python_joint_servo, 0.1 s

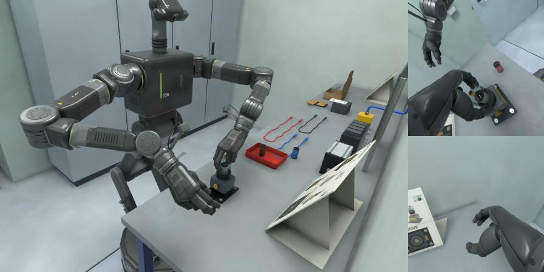R joints 55 73 -64 112 -140 41 -72, 536 -307 1048, 42 58 -69, 81 -59 0, 50, tips 15 14 124, 24 79 125, 6 79 125, -10 41 66, -21 39 59. L joints 88 20 -97 91 105 -49 -31, 420 -65 996, 1 1 -100, 8 100 1, 56, tips 14 -11 124, 23 -82 125, 7 -82 125, -10 -40 65, -22 -40 58. Torso joints 369. Base. Camera 844 -752 1516, -55 70 -46, 77 64 6
right.servo_j([0.966, 1.277, -1.109, 1.954, -2.441, 0.712, -1.259])
right.gripper.move(0.050)
right.move_thumb(0.015, 0.014, 0.124)
right.move_index(0.024, 0.079, 0.125)
right.move_middle(0.006, 0.079, 0.125)
right.move_ring(-0.010, 0.041, 0.066)
right.move_little(-0.021, 0.039, 0.059)
left.servo_j([1.532, 0.344, -1.693, 1.586, 1.833, -0.858, -0.535])
left.gripper.move(0.056)
left.move_thumb(0.014, -0.011, 0.124)
left.move_index(0.023, -0.082, 0.125)
left.move_middle(0.007, -0.082, 0.125)
left.move_ring(-0.010, -0.040, 0.065)
left.move_little(-0.022, -0.040, 0.058)
torso.move(0.369)
base.move(0.000, 0.000, 0.000)

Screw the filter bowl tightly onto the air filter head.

right.servo_j([0.965, 1.276, -1.110, 1.953, -2.443, 0.711, -1.259])
right.move_index(0.024, 0.078, 0.125)
right.move_middle(0.006, 0.080, 0.125)
right.move_ring(-0.010, 0.040, 0.066)
left.servo_j([1.645, 0.369, -1.844, 1.736, 1.551, -0.673, 0.062])
left.gripper.move(0.057)
left.move_little(-0.022, -0.040, 0.059)
